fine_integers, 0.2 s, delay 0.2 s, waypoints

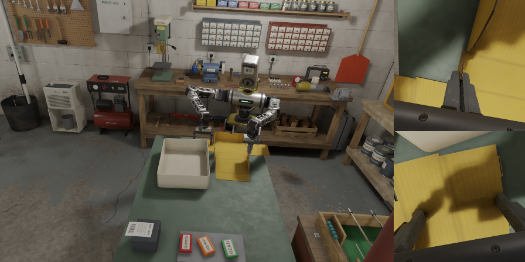R 520 -261 876, 22 3 -98, 16 -99 0, 109. L 601 80 923, 1 0 -100, 16 -99 0, 3. Base. Camera 2134 28 1926, -85 -18 -50, -23 97 5
52050,-26101,87640,-30955,-2445,-3473,10949,60060,8025,92254,-31279,-2560,-97,264,0,0,0

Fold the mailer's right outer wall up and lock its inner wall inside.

51986,-26030,86019,-30967,-2485,-3239,11000,59438,7966,92668,-31226,-2532,-709,534,-2,-5,1
